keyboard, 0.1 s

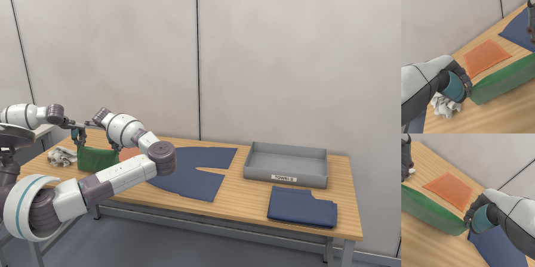R -475 820 1720, 0 100 0, 29 0 96, 0, tips 23 53 152, 30 70 155, 6 63 153. L -701 825 1792, 1 100 0, -30 0 -95, 1, tips 21 -50 151, 30 -71 153, 6 -71 154. Base. Camera 1799, -1 40 92, 100 2 0

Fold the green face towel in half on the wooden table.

R> a2 f5 s6 L> a2 f5 s6 x1
